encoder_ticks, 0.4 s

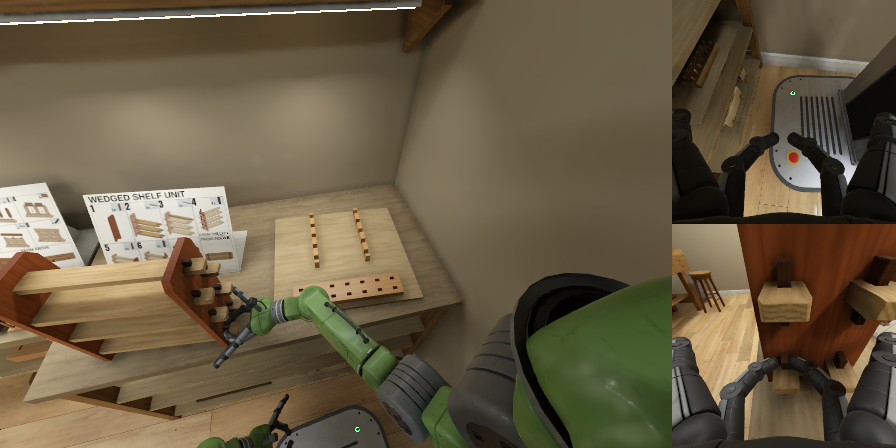R joints -24 -26 64 39 98 -62 11, 444 183 867, 19 95 -26, 98 -19 1, 126, tips 19 -102 130, 18 101 131, -18 12 146, -18 -15 145. L joints 35 -20 8 55 63 -91 -28, 182 93 543, 0 -71 -71, -100 0 0, 126, tips 18 100 131, 18 -101 130, -18 -13 146, -18 12 146. Torso joints 713. Base. Head -18 48. Camera 107 -24 1559, 64 -21 -74, -31 -95 0
1771,1750,2780,2487,3158,1347,2170,126,19,-102,130,18,101,131,-18,12,146,-18,-15,145,2452,1819,2145,2669,2768,1014,1725,126,18,100,131,18,-101,130,-18,-13,146,-18,12,146,713,0,0,2048,1843,2593

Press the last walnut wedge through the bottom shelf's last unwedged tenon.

1861,1648,2835,2551,3172,1239,2207,126,19,-101,130,18,101,131,-18,12,145,-18,-14,146,2452,1819,2144,2669,2768,1014,1725,126,18,101,131,18,-101,130,-18,-14,146,-18,13,146,713,0,0,2048,1843,2593
